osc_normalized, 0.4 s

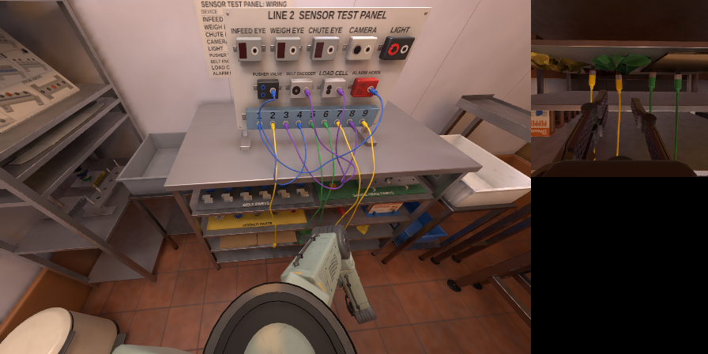R 637 -256 440, 93 25 -28, -26 97 -1, 38. Base. Head 10 45. Camera 236 14 1314, 70 12 -71, 17 -99 0

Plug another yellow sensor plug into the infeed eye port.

[0.251, 0.070, -0.105, -0.057, 0.009, 0.004, 0.53, 0.000, 0.000, 0.000, 0.000, 0.000]
